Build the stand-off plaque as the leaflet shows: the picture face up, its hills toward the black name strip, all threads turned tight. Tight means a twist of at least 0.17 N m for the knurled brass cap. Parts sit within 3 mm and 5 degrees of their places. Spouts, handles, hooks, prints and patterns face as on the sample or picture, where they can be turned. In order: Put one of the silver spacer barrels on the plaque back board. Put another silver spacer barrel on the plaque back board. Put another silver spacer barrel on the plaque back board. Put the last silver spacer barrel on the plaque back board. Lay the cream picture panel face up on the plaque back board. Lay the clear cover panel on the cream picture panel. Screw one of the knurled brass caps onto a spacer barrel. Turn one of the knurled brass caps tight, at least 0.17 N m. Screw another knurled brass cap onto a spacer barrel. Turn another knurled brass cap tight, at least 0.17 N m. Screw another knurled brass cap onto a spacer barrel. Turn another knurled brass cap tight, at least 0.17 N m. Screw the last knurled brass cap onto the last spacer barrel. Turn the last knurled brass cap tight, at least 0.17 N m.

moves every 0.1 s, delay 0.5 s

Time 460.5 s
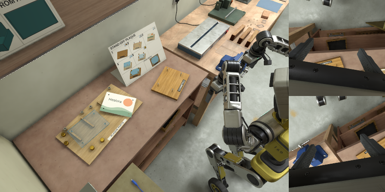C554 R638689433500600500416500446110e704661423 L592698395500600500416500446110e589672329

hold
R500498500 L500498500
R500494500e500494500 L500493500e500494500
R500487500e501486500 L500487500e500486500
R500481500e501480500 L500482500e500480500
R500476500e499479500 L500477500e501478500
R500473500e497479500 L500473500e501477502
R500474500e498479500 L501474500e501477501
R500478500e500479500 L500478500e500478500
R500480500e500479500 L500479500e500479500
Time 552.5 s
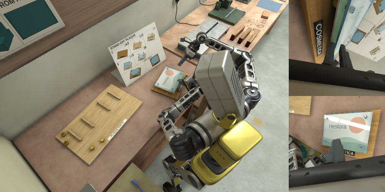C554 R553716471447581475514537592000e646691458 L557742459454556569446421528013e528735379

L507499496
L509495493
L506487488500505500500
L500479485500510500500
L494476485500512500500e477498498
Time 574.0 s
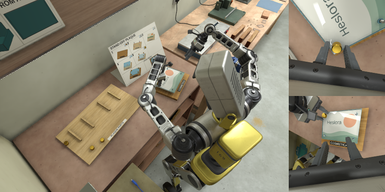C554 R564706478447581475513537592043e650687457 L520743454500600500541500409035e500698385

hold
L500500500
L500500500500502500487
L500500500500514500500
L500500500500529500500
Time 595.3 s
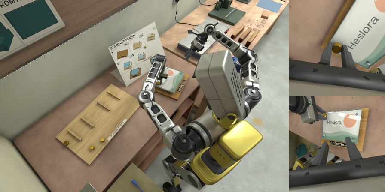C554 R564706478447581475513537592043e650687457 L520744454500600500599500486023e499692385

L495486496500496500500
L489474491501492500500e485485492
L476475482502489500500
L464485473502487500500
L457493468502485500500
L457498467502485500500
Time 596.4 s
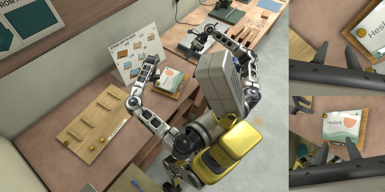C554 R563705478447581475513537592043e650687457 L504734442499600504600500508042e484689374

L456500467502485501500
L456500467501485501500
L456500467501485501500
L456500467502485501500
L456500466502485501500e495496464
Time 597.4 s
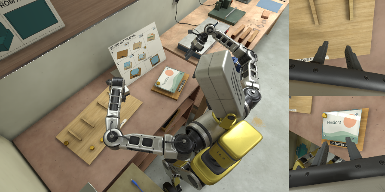C554 R564706478447581475513537592043e650687457 L457734406493599510581500559042e464691331

L456500466501485502500
L456500466501485503500
L456500466501486503500
L456500466501486503500
L456499466501485502500
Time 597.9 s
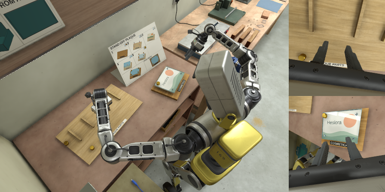C554 R564706478447581475513537592043e650688457 L433734387487599510562500579042e464690315

L456499466501485502500e499496500
L456501466501485503500e499496505
L456505467501485504500e497498509
L459511470500486503500
L471519478500489502500
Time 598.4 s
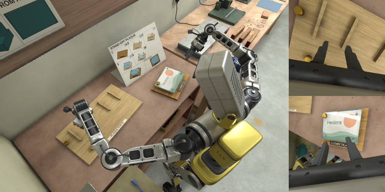C554 R564705478447581475513537592043e650687457 L410734369480598508538500592042e464690308

L484524488500492501500
L493516495500495501500
L498506499
hold
hold
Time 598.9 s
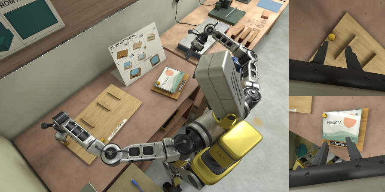C554 R564705478447581475513537592043e650688457 L388737351475597503512500599042e464689313

L500508500499500500491
L499516500
L499520501
L499518500
L500511500
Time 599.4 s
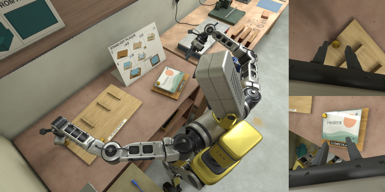C554 R564705478447581475513537592043e650688457 L385743349474597502506499600042e464692315

hold
hold
L500499499500500500489
hold
hold
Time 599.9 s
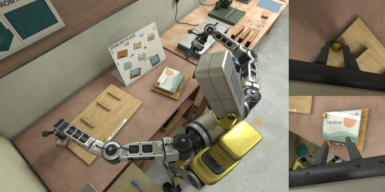C554 R564705478447581475513537592043e650688457 L385751349474597501506500600033e464694317

L500500500500500500497
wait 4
L500483501
L501466502
L509456506
L520457511
L533470518
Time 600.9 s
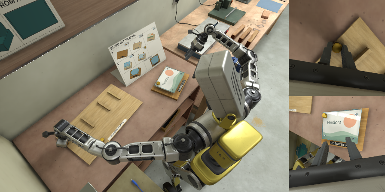C554 R564705478447581475513537592043e650688457 L385751349474597501506500600024e464695317

L543485524
L548496528e502499481
L549500529e502499488
L550501529e501500494
L550501529e500501499
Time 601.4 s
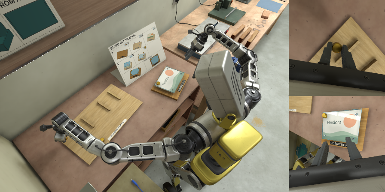C554 R564706478447581475513537592043e650688457 L389735352474597501506500600024e464689313

L550501529e499500504
L549501530e498500509
L549501529e497500513
L549500529
L549500529
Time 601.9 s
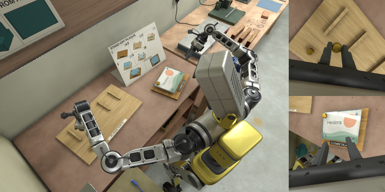C554 R564706478447581475513537592043e650687457 L413731366473596501506501600024e465689304

L550500529
L550501528
L549500528
Re499500500 L549500528e501498535
L549500529e503497538
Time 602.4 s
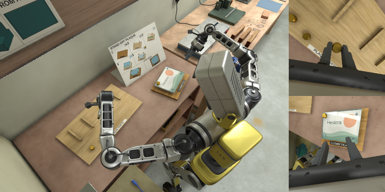C554 R564705478447581475513537592043e650687457 L439731381474596501506500600024e464689310

L548500529e505498541
Re500499500 L549500528e509494542
L549500528e512488543
L549499529e516480543
L549500529e520485544
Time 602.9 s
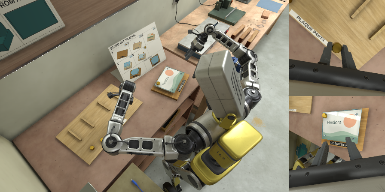C554 R564706478447581475513537592043e650687457 L465731396474597501506500600024e463689326

L548500528e523492543
L549499528e527488542
L549500528e531486540
L549500528
L548500528
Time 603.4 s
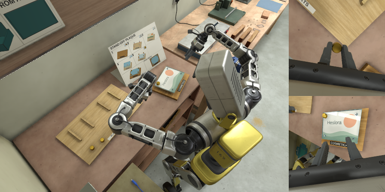C554 R564705478447581475513537592043e650687457 L492731412474597501506500600024e469684350

L548499528
L548500528
L545500526
L538500521
L522500512501501500500
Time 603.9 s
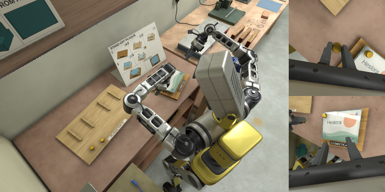C554 R564706478447581475513537592043e650687457 L518731427474597501506501600024e484679372

L507500504
hold
L499500500
hold
hold
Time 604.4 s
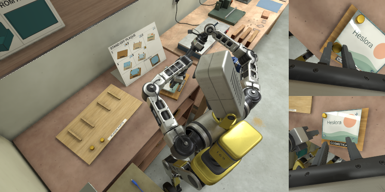C554 R564706478447581475513537592043e650687457 L542731441474597501506501600024e506680388

L500507500
L500515500e500504501
L500518500
L501516500
L501513500
L500509500
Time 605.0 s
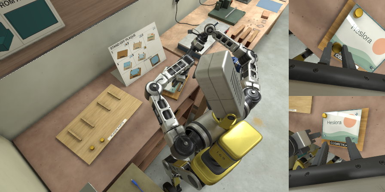C554 R564705478447581475513537592043e650687457 L543731442474597502507500600024e508680389

L500507500
L500506500
hold
L500501500
hold
